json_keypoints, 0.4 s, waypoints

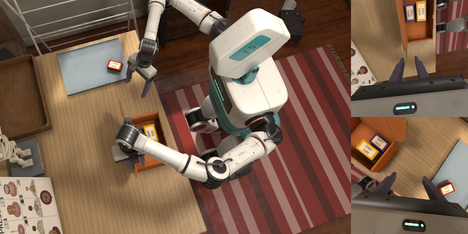R 447 -205 104, 31 16 -94, 46 -89 0, 93. L 545 175 260, -1 11 -99, -100 3 1, 36. Base. Camera 547 502 1588, -14 -32 -93, -95 32 4
{"right": {"points": [410.3, -223.8, 217.0, 421.1, -154.3, 104.5, 472.9, -255.1, 104.3]}, "left": {"points": [546.0, 161.8, 379.3, 516.7, 176.2, 260.5, 572.6, 174.4, 259.7]}, "base": [0.0, 0.0, 0.000]}

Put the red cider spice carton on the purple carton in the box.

{"right": {"points": [454.7, -376.7, 205.0, 440.8, -309.4, 92.0, 523.4, -383.4, 92.2]}, "left": {"points": [546.1, 161.8, 378.8, 516.7, 176.3, 260.0, 572.7, 174.5, 259.1]}}
